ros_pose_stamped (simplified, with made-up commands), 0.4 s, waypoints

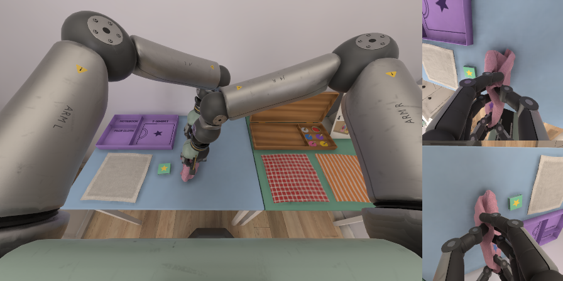R 426 85 939, 14 31 -94, 0 95 32, 4, tips 0 -15 142, 23 -13 140, 0 6 148, -23 -4 145. L 547 83 940, -14 30 -94, -1 -95 -31, 4, tips 0 10 144, 23 9 140, 0 -11 148, -23 -1 145. Base. Head 0 52. Camera 131 -1 1444, 62 0 -79, 0 -100 0
right_pose: {position: {x: 0.4257, y: 0.0847, z: 0.9388}, orientation: {x: 0.012, y: 0.985, z: 0.161, w: 0.067}}
right_gripper: {position: 0.0037}
right_thumb: {thumb_x: 0.0000, thumb_y: -0.0154, thumb_z: 0.1422}
right_index: {index_x: 0.0230, index_y: -0.0126, index_z: 0.1399}
right_middle: {middle_x: 0.0000, middle_y: 0.0060, middle_z: 0.1479}
right_ring: {ring_x: -0.0230, ring_y: -0.0042, ring_z: 0.1451}
left_pose: {position: {x: 0.5467, y: 0.0831, z: 0.9404}, orientation: {x: -0.986, y: -0.008, z: 0.070, w: 0.154}}
left_gripper: {position: 0.0040}
left_thumb: {thumb_x: 0.0000, thumb_y: 0.0104, thumb_z: 0.1438}
left_index: {index_x: 0.0230, index_y: 0.0095, index_z: 0.1405}
left_middle: {middle_x: 0.0000, middle_y: -0.0113, middle_z: 0.1479}
left_ring: {ring_x: -0.0230, ring_y: -0.0013, ring_z: 0.1450}
base: {forward: 0.0000, left: 0.0000, turn_left: 0.000}
head: {pan: -0.002, tilt: 0.901}

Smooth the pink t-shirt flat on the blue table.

right_pose: {position: {x: 0.4257, y: 0.0802, z: 0.9390}, orientation: {x: 0.016, y: 0.985, z: 0.156, w: 0.067}}
right_gripper: {position: 0.0000}
right_thumb: {thumb_x: 0.0000, thumb_y: 0.0015, thumb_z: 0.1335}
right_index: {index_x: 0.0230, index_y: -0.0134, index_z: 0.1397}
right_middle: {middle_x: 0.0000, middle_y: -0.0107, middle_z: 0.1397}
right_ring: {ring_x: -0.0230, ring_y: -0.0138, ring_z: 0.1397}
left_pose: {position: {x: 0.5475, y: 0.0801, z: 0.9409}, orientation: {x: -0.986, y: -0.008, z: 0.069, w: 0.154}}
left_gripper: {position: 0.0000}
left_thumb: {thumb_x: 0.0000, thumb_y: -0.0118, thumb_z: 0.1311}
left_index: {index_x: 0.0230, index_y: 0.0097, index_z: 0.1405}
left_middle: {middle_x: 0.0000, middle_y: 0.0076, middle_z: 0.1402}
left_ring: {ring_x: -0.0230, ring_y: 0.0085, ring_z: 0.1400}
base: {forward: -0.0001, left: 0.0001, turn_left: 0.000}
